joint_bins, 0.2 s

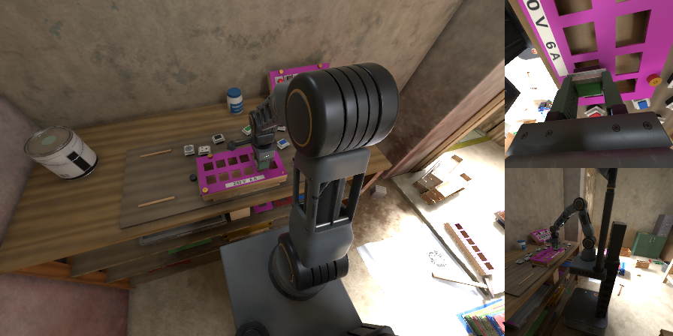R joints 2 12 126 -1 41 -91, 413 -13 106, 0 -1 -100, 100 -1 0, 36. Torso joints 510. Base. Camera 9 146 677, 55 -17 -82, -30 -96 0

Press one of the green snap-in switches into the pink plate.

127 129 129 128 126 129 0 128 128 128 128
